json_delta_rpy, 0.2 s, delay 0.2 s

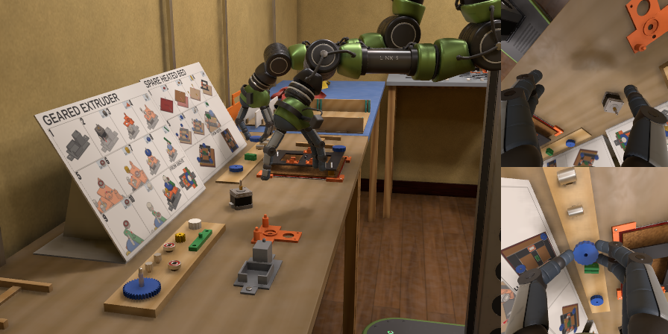R 565 -99 62, 0 0 -100, -99 14 0, 30, tips 0 -23 145, 12 23 146, -12 24 147. L 370 327 97, 0 0 -100, 71 71 0, 122, tips 0 70 146, 12 -69 147, -12 -69 147. Base. Camera 146 1482 444, 26 -93 -28, -97 -26 -2

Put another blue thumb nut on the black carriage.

{"right": {"position": {"x": -25.0, "y": 35.8, "z": -1.4}, "rotation": {"roll": 0.2, "pitch": 0.5, "yaw": 0.9}, "grip": 0.12}}
